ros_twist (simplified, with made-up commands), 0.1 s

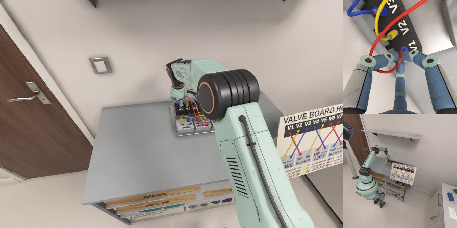R 667 86 948, 22 -14 -97, -51 83 -24, 8, tips 0 -12 146, 10 6 146, -10 7 147. Base. Camera 52 202 1523, 67 -7 -74, -10 -99 0

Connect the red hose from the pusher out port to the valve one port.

twist: {linear: {x: -0.001, y: -0.002, z: -0.015}, angular: {x: 0.00, y: 0.00, z: 0.00}}
gripper: {position: 0.000}
thumb: {thumb_x: 0.000, thumb_y: 0.000, thumb_z: 0.000}
index: {index_x: 0.000, index_y: 0.000, index_z: 0.000}
middle: {middle_x: 0.000, middle_y: 0.000, middle_z: 0.000}
cmd_vel: {linear: {x: 0.000, y: 0.000}, angular: {z: 0.00}}
